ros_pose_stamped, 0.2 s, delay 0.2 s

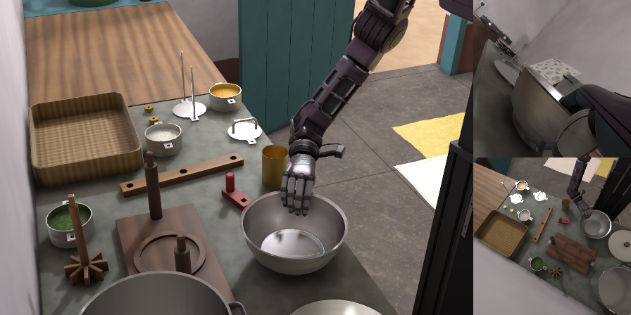R 266 -179 51, 35 46 -82, 49 65 57, 21, tips 13 21 104, 18 56 105, 3 55 105, -10 56 102, -23 58 92. Base. Camera 779 591 782, -36 -76 -55, -90 44 -1
pose: {position: {x: 0.2662, y: -0.1786, z: 0.0511}, orientation: {x: 0.303, y: 0.904, z: 0.285, w: 0.097}}
gripper: {position: 0.0214}
thumb: {thumb_x: 0.0127, thumb_y: 0.0215, thumb_z: 0.1041}
index: {index_x: 0.0176, index_y: 0.0556, index_z: 0.1053}
middle: {middle_x: 0.0034, middle_y: 0.0554, middle_z: 0.1053}
ring: {ring_x: -0.0105, ring_y: 0.0558, ring_z: 0.1024}
little: {little_x: -0.0231, little_y: 0.0578, little_z: 0.0918}
base: {forward: 0.0000, left: 0.0000, turn_left: 0.000}

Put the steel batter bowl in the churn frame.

pose: {position: {x: 0.2663, y: -0.1788, z: 0.0511}, orientation: {x: 0.303, y: 0.904, z: 0.286, w: 0.097}}
gripper: {position: 0.0098}
thumb: {thumb_x: 0.0128, thumb_y: 0.0261, thumb_z: 0.1041}
index: {index_x: 0.0176, index_y: 0.0474, index_z: 0.1054}
middle: {middle_x: 0.0034, middle_y: 0.0472, middle_z: 0.1053}
ring: {ring_x: -0.0105, ring_y: 0.0459, ring_z: 0.1025}
little: {little_x: -0.0231, little_y: 0.0579, little_z: 0.0918}
